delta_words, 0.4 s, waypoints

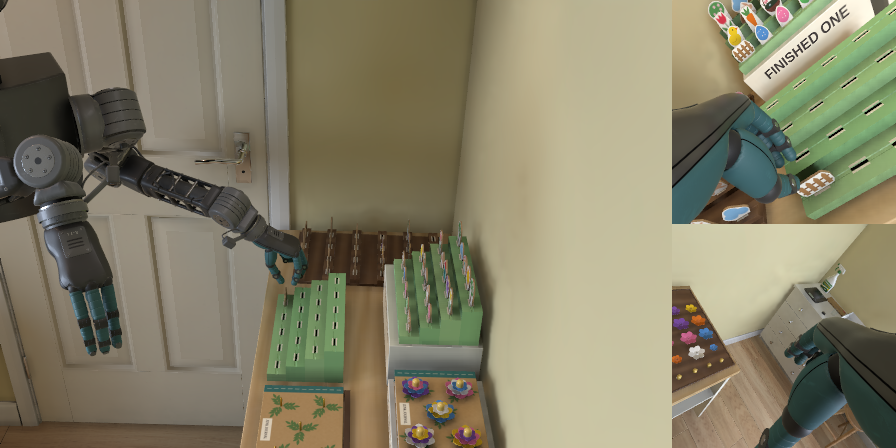R -318 688 860, 0 100 0, 48 0 -88, 96, tips 15 -12 123, 21 106 124, 4 106 125, -13 107 122. L -98 1069 1484, 11 99 5, -99 11 3, 16, tips 15 -31 125, 23 -62 126, 6 -62 126, -10 -40 66. Base. Camera 1151, 1 53 85, 100 -1 0

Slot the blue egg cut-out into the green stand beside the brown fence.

R right 0 L right 91 up 7 away 121 tipnear 2 cw 1 tipright 1 open 1t500500500i500500500m500500500r500500500 B500500500
